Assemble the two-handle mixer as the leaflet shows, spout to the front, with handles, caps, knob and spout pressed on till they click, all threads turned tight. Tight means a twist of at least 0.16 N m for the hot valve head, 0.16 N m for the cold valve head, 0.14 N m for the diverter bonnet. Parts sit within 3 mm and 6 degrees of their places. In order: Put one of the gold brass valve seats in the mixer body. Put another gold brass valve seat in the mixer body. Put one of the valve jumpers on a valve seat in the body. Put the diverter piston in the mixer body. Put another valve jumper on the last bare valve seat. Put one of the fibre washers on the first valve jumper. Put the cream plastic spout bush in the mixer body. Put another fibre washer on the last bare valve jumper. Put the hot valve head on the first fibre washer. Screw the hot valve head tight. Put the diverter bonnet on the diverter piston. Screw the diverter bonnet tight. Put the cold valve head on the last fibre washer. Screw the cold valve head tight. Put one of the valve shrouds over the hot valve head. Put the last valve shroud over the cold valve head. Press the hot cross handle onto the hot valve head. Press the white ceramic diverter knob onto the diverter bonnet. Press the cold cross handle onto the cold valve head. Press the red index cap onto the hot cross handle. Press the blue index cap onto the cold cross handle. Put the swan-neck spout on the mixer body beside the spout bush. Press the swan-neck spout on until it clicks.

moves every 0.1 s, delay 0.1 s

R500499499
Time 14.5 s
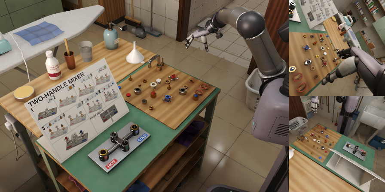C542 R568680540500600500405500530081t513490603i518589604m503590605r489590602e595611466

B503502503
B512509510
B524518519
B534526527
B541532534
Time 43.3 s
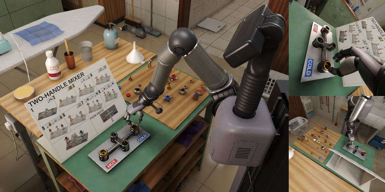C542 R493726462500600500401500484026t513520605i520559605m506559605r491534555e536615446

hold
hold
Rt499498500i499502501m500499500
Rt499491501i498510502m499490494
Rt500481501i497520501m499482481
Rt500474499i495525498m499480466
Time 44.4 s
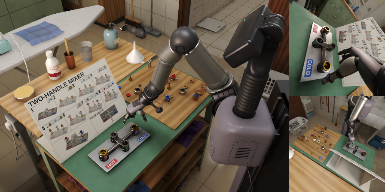C542 R493725462500600500401500484060t512490603i513589604m504537564r491534555e536614447

hold
R507497512t501511501i500488501e503498508
R514495525500499501500t501516501i500483501e507496519
R523494542t500515501i500484501e511496533
R530495553499499502500t500512500i500486500e514497542
R534497560t500513500i500486500
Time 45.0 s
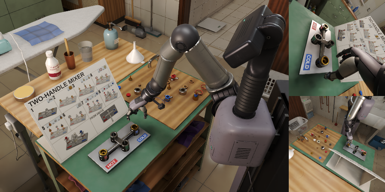C542 R496724468499600500401499483039t513503605i513574605m505537562r491534555e538613451

R536498562t500513500i500488500
R536499563500499501500t500511500i500488500
R536499563500499501500t500509500i500496500
R537500563500499501500t500508500i500496500
R537501563500499501500t500503500i500497500
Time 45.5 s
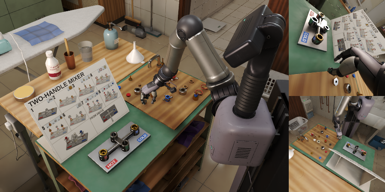C542 R509723493497600499402496482015t513520605i513557605m505537562r491534555e544614469

R537502563500499501500i500499500
R536503564500499501500t500504499i500494499m500500499
R536504564500499501500t500502500i500499500m500499500
R537505563t500504499i500497499
R536506562500499501500t500499500i500502500m500500501e518529540
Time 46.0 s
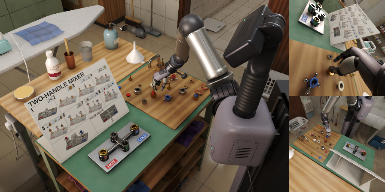C542 R523724518495600498402494480007t513525604i513552605m505537562r491534555e548622484

R535508560t500499500i500501500
R529511550500500502500
R523513538
R514510522501500501500
R507505511
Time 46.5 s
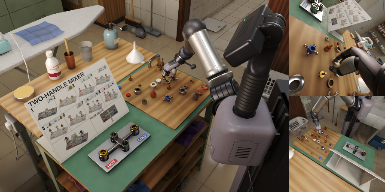C542 R535727539493600498402492480008t513525604i513554605m505537563r491534555e555633498

hold
hold
hold
hold
R500510499
R500520499
